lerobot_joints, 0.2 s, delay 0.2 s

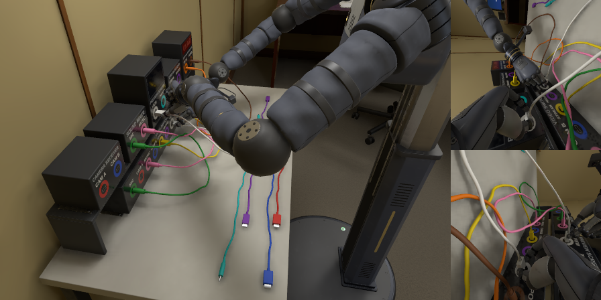R joints 48 34 -84 75 86 -8 -87, 608 -80 52, 72 8 -69, -7 100 4, 5, tips 18 33 124, 15 62 125, 7 45 63, -10 43 56, -22 42 51. L joints 51 36 -75 96 41 -28 -41, 595 42 166, 75 -4 -66, 6 100 1, 6, tips 15 -33 124, 16 -62 126, 6 -45 63, -10 -43 56, -22 -42 51. Torso joints 800. Base. Camera 267 829 673, 15 -78 -61, -98 -18 0
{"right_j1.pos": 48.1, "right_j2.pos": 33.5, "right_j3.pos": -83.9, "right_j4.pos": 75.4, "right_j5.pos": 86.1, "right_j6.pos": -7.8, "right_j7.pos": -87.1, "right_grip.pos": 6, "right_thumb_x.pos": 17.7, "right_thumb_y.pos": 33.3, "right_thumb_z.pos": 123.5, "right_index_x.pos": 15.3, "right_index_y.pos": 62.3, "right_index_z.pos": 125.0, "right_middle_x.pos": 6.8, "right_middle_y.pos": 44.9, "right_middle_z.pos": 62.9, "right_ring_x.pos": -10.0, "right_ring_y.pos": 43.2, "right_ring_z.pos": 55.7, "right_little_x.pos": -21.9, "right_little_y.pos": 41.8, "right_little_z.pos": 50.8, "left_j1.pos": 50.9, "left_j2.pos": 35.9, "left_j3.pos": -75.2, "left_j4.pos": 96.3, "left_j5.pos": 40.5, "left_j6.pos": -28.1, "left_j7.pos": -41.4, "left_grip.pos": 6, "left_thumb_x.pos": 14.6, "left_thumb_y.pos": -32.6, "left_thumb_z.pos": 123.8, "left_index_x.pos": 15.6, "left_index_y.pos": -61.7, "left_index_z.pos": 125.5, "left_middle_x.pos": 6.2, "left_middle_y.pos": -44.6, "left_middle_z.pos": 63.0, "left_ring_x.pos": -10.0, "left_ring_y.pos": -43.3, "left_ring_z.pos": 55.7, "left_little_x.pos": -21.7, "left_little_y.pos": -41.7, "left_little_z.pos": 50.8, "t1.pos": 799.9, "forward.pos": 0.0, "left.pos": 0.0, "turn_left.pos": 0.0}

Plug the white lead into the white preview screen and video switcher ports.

{"right_j1.pos": 49.4, "right_j2.pos": 32.3, "right_j3.pos": -85.0, "right_j4.pos": 74.5, "right_j5.pos": 71.7, "right_j6.pos": -8.2, "right_j7.pos": -72.0, "right_grip.pos": 0, "right_thumb_x.pos": 19.8, "right_thumb_y.pos": 66.3, "right_thumb_z.pos": 107.6, "right_index_x.pos": 22.3, "right_index_y.pos": 28.3, "right_index_z.pos": 107.1, "right_middle_x.pos": 6.8, "right_middle_y.pos": 44.9, "right_middle_z.pos": 63.0, "right_ring_x.pos": -10.1, "right_ring_y.pos": 43.5, "right_ring_z.pos": 55.4, "right_little_x.pos": -21.2, "right_little_y.pos": 41.0, "right_little_z.pos": 50.8, "left_j1.pos": 51.6, "left_j2.pos": 35.5, "left_j3.pos": -75.6, "left_j4.pos": 95.0, "left_j5.pos": 41.5, "left_j6.pos": -27.6, "left_j7.pos": -42.1, "left_grip.pos": 0, "left_thumb_x.pos": 15.3, "left_thumb_y.pos": -65.6, "left_thumb_z.pos": 108.8, "left_index_x.pos": 22.4, "left_index_y.pos": -26.9, "left_index_z.pos": 107.6, "left_middle_x.pos": 6.2, "left_middle_y.pos": -44.6, "left_middle_z.pos": 63.1, "left_ring_x.pos": -10.1, "left_ring_y.pos": -43.5, "left_ring_z.pos": 55.5, "left_little_x.pos": -21.0, "left_little_y.pos": -40.9, "left_little_z.pos": 51.7, "t1.pos": 799.2, "forward.pos": 0.0, "left.pos": 0.0, "turn_left.pos": 0.0}
